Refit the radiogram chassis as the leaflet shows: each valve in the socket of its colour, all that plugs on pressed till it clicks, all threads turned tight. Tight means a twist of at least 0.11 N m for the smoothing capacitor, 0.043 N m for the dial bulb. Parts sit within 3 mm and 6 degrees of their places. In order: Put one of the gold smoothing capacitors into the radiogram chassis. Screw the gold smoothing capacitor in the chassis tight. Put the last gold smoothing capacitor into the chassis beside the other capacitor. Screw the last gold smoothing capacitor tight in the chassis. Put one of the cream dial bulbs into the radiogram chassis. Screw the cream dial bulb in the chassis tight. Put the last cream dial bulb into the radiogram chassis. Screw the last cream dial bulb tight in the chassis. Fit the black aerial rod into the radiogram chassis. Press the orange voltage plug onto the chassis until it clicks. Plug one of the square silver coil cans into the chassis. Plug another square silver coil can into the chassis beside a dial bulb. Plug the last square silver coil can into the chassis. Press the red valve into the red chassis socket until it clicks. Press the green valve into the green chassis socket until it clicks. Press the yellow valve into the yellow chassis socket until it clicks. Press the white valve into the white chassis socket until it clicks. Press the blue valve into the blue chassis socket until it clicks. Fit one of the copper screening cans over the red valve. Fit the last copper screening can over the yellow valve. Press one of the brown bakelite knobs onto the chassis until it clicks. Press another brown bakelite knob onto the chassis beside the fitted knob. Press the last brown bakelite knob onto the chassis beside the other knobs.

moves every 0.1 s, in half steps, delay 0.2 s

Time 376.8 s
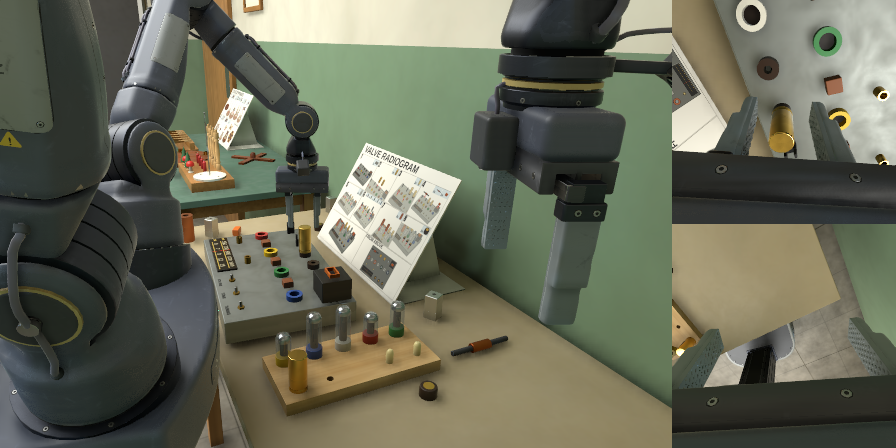C521 R539544332500600500503500400110e464467316 L487599503500600500400500502045e433483497

L500502428498402500500
R498500500 L500502426498402500500
L500504422500402500500
L500504418500402500500
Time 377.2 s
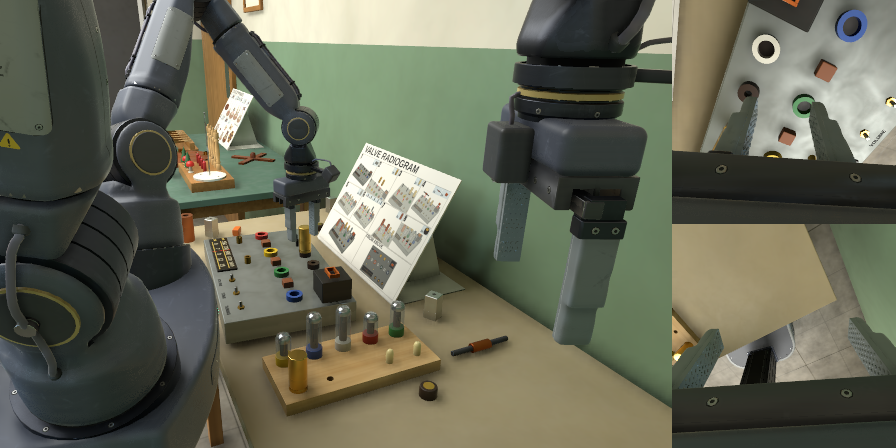C521 R540545328500600500500500400110e465468315 L488599486500600500428500431045e438480491

L500504412500402500500
L500502408498402500500
L500502404498404500500
L500504394498402500500
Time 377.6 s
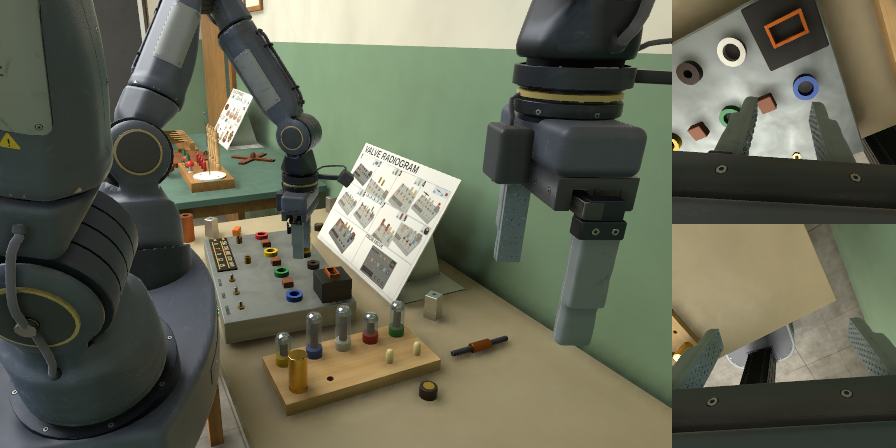C521 R540545328500600500500500400110e465468315 L488600471500600500482501402045e446477484

L500504388500406500500e554494436
L500504378500406500500e556494422
L500504372500412500500e556494406
L502506366498420498500
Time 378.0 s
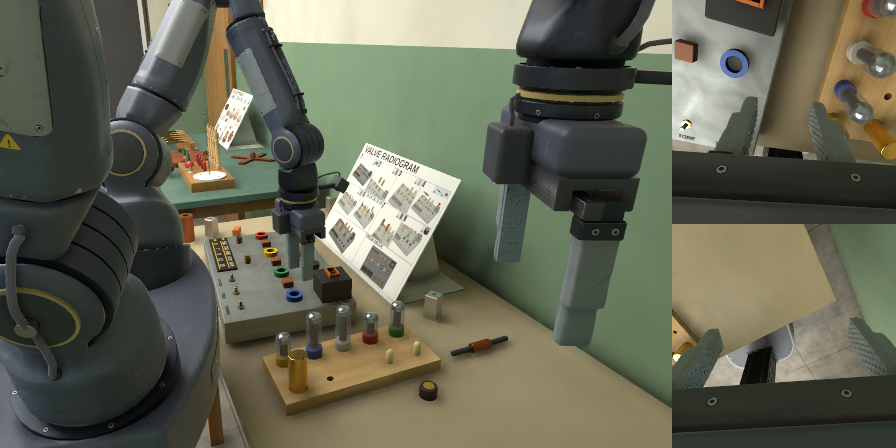C521 R540545328500600500500500400110e465468315 L489601450500600500548500412045e456475472

L502514366498432498500
L500522376498448500500
L500522400498466500500
L500516428498478500500
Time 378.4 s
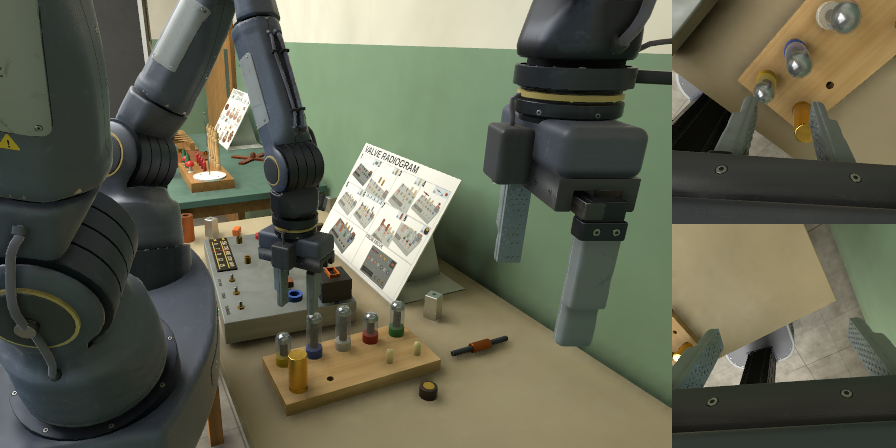C521 R540545328500600500500500400110e465468315 L489604419500600501590500457045e467474449

L498508464
L498502488
L498498500500500498500
hold
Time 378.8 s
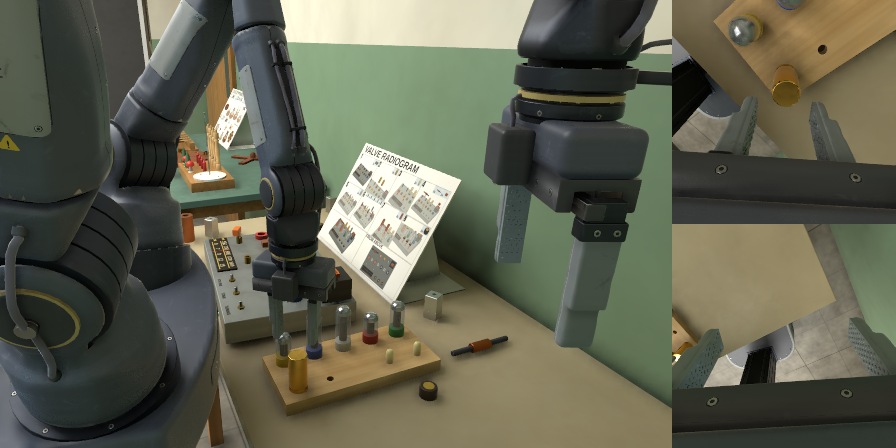C521 R540545328500600500500500400110e465468315 L489607406500600500595500470045e472477433

hold
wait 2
L498500502
R496496504 L500500504
hold
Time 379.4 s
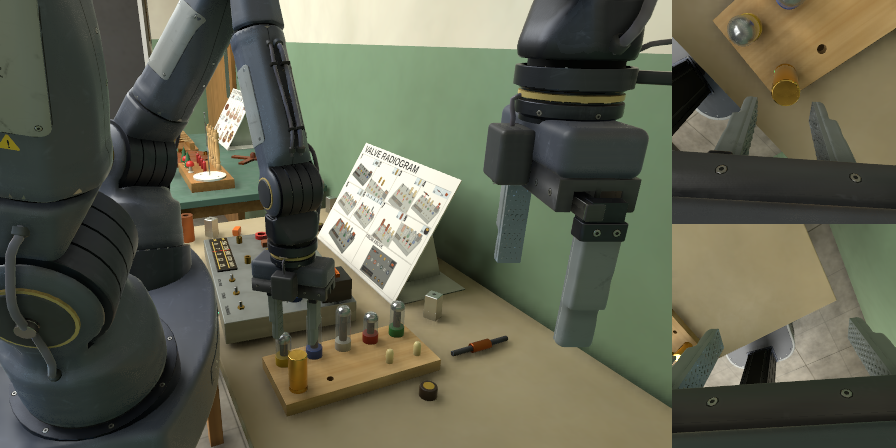C521 R540545328500600500500500400110e465468315 L489607406500600500595500470045e471477433

L498500504
hold
hold
L498528500
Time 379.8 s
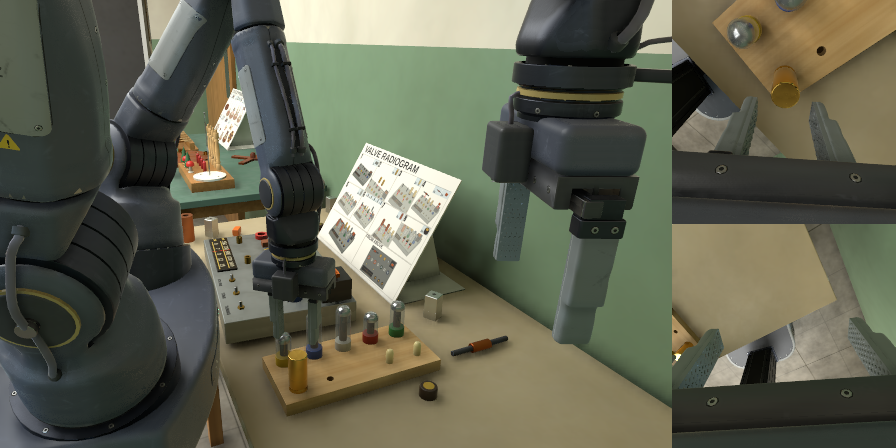C521 R540545328500600500500500400110e465468316 L489607406500600500595500470045e471477433

L500558500
L500568500
L500558502
L496534502
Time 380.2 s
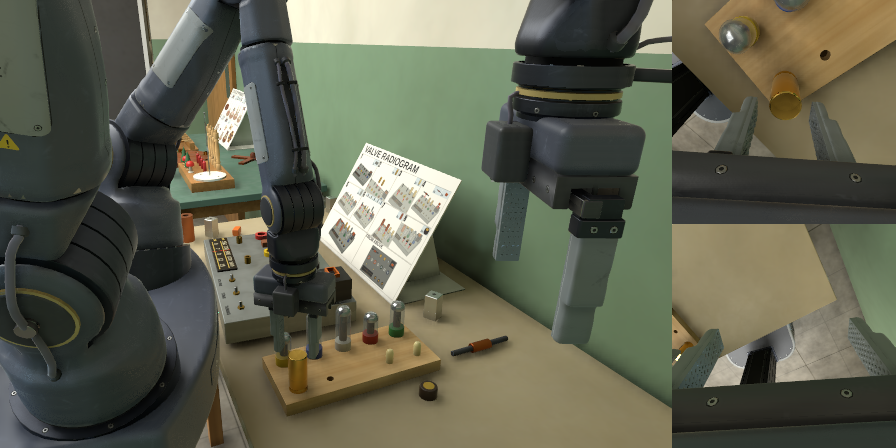C521 R540545328500600500500500400110e465468316 L490615406500600500595500470045e475481428

L496512502
hold
R496498502 L498498502500500500478
hold
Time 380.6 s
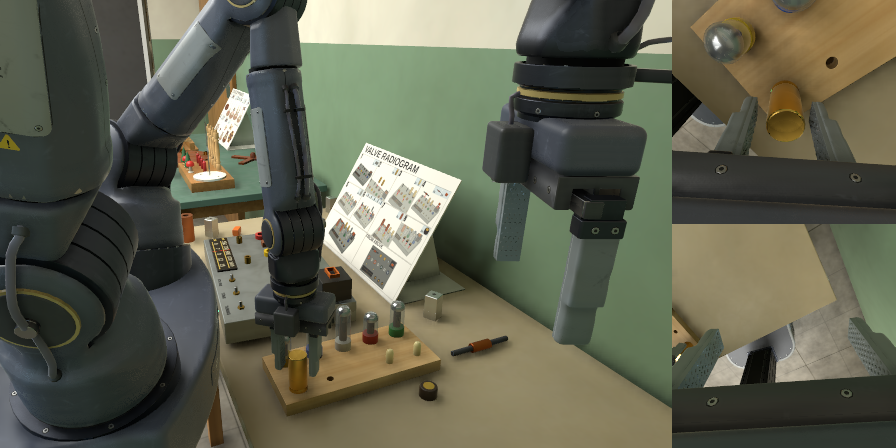C521 R540545328500600500500500400110e465468315 L490621406500600500595500470045e480486421

hold
hold
hold
hold
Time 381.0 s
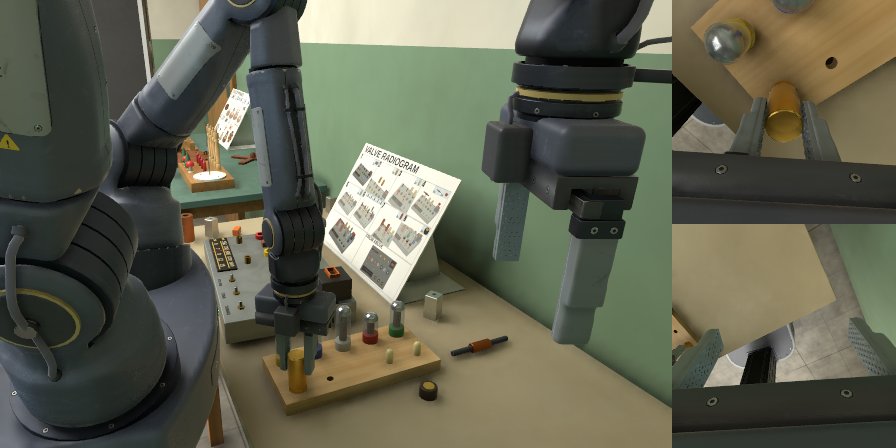C521 R540545328500600500500500400110e465468315 L490621406500600500595500470029e480486422

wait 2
L498470502e490480538
L498438508498494500500e472458566
L500410530500476500500
L500396556500456500500
L500398580500436500500
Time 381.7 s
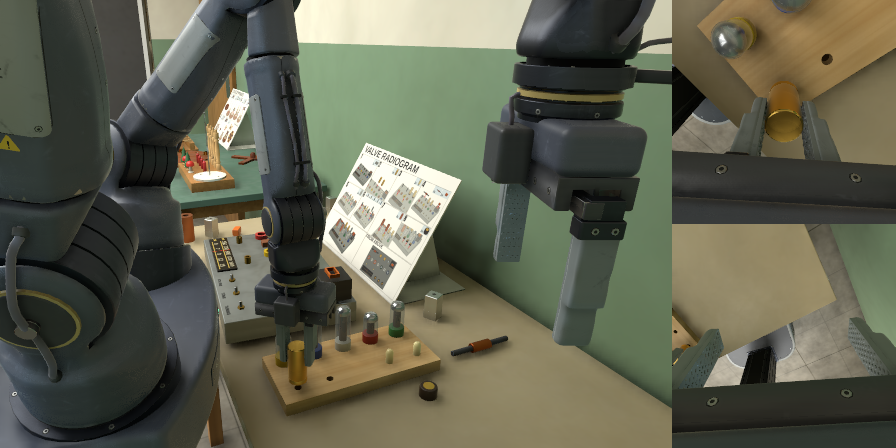C521 R540545328500600500500500400110e465468315 L490617406500600500596500471029e477482428

L500412600500422502500
L500446610500412502500
L502476616500406500500
L502494618502406500500e468496542
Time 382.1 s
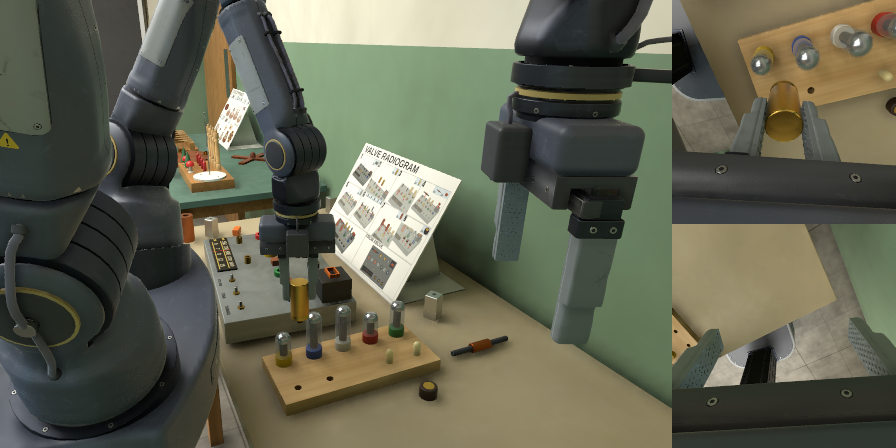C521 R540545328500600500500500400110e465468315 L490595422500600500599500514029e458469448

L502500620502404500500
L502500622502402500500
L502500620502404500500
L502500620502406500500e508504502
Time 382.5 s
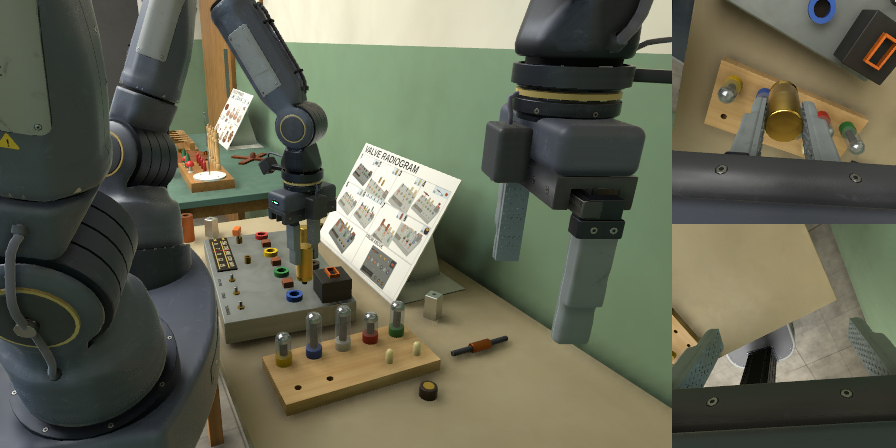C521 R540545328500600500500500400110e465468315 L491592446500600500568500574029e450467458

L502504620500404500500e530506480
L504514618502404500500e558516470
L504526618502406500500e582532474
L502536618502408500500e600548484
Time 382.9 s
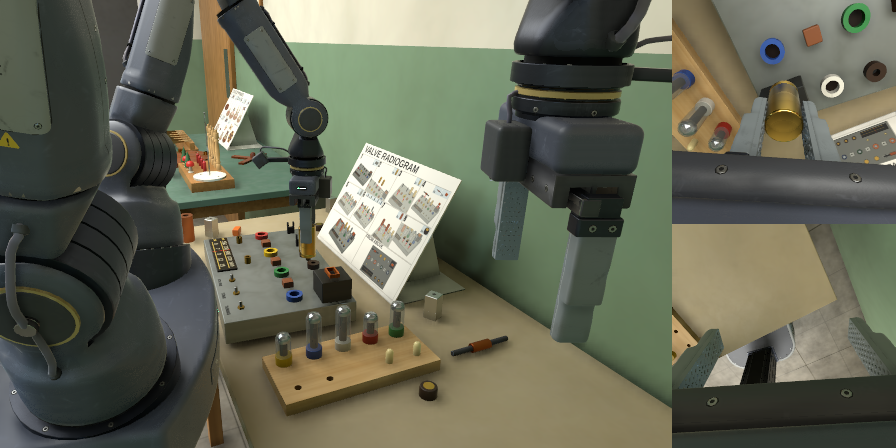C521 R540545328500600500500500400110e465468315 L491592471500600499504501600029e451468459

L502544608502416500500e598558502
L502550574502442500500e574554520
L500548536502470498500
L498530512502488498500
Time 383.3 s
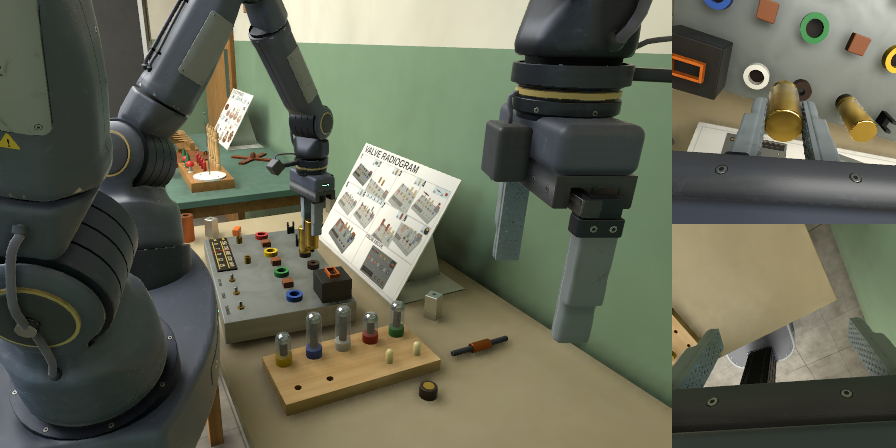C521 R540545328500600500500500400110e465468315 L493599495499600499441500581029e469477457

hold
hold
hold
hold
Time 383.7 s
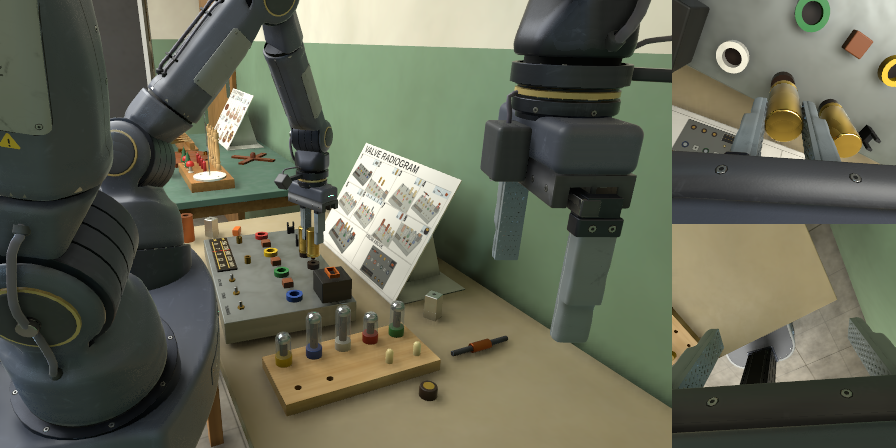C521 R540545328500600500500500400110e464468315 L493606501500600500430500572029e475482461

hold
hold
L498498498
hold
L500498498
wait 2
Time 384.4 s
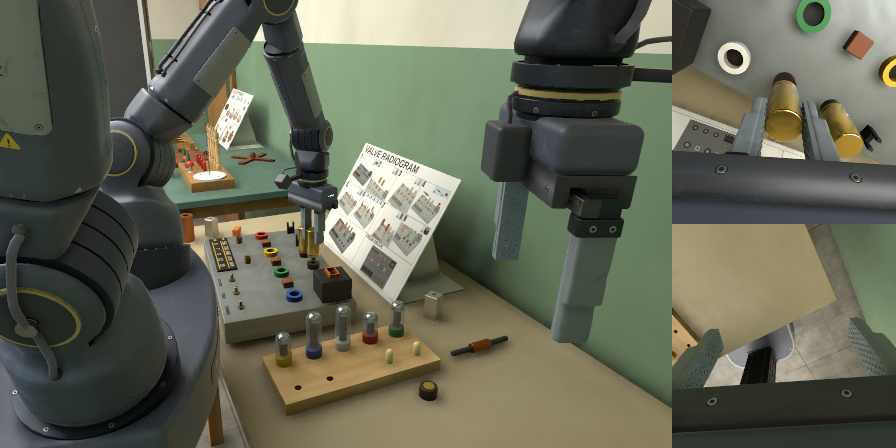C521 R540545328500600500500500400110e465468315 L493606500500600500431500572029e475482460

hold
L496500500
L496502500
L496504500
L498506500
L498508500
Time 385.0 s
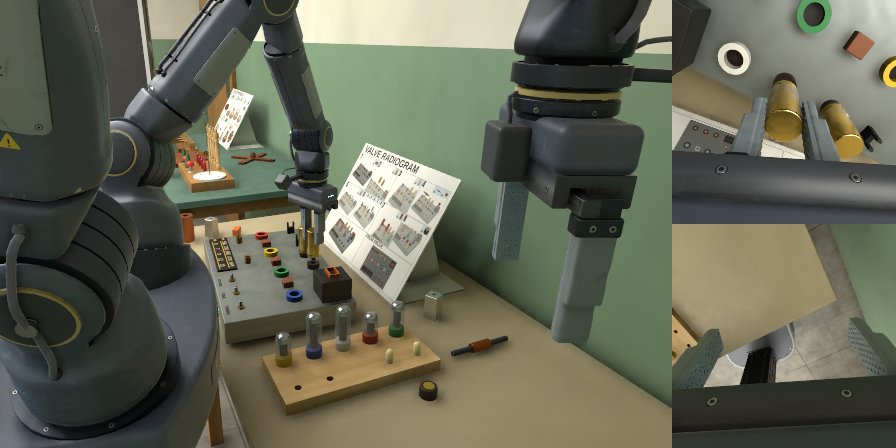C521 R540545328500600500500500400110e465468315 L493606500500600500431500572029e475482460

L498510500
L498508500
L498508500
L498508500
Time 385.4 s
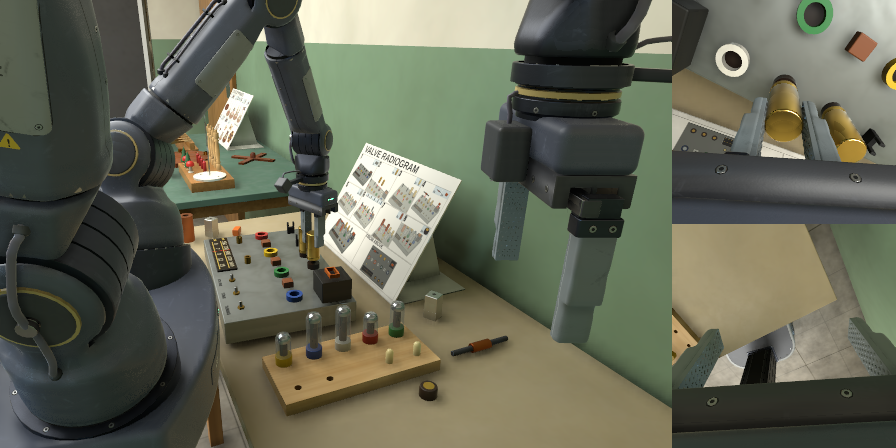C521 R540545328500600500500500400110e465468315 L493608500500600500431500572029e476484461

L498508500
L498498498
hold
hold
